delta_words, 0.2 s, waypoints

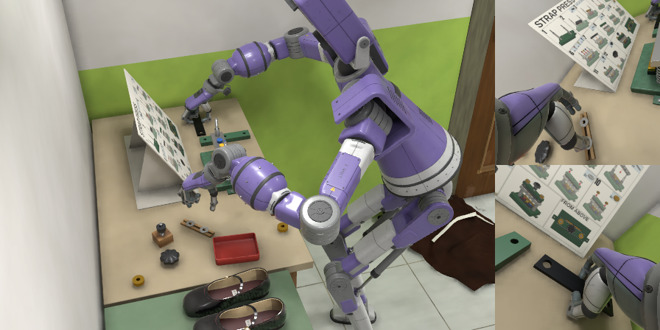R -224 1159 1836, -3 100 0, -97 -3 -23, 16, tips 17 24 106, 17 67 108, 7 44 70, -10 40 62. L -167 1072 1274, 0 100 0, 93 0 -37, 53, tips 15 -13 124, 24 -80 125, 6 -81 125, -10 -41 66. Base. Camera 1155, -2 59 80, 100 3 0

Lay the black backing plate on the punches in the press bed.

R down 1 tipaway 0 close 15t501512496i502487494m500500497r500500497 L right 0 open 1t500500500i500500500m500500500r500500500 B500500500
